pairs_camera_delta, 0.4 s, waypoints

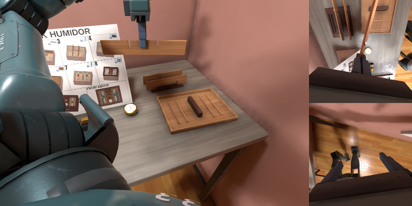R 389 186 45, 1 74 68, 71 48 -53, 110. L -36 -188 453, 0 75 67, 0 67 -75, 3. Base. Head 45 42. Camera 402, 0 -74 -67

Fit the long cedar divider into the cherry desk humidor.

R: position x=-1 y=+0 z=+0 rotation rx=-0.6 ry=-0.2 rz=+0.3 | L: position x=-1 y=+0 z=+0 rotation rx=+0.0 ry=+0.1 rz=-0.1 grip=-3 | base forward=-33 left=+35 turn_left=+10.3
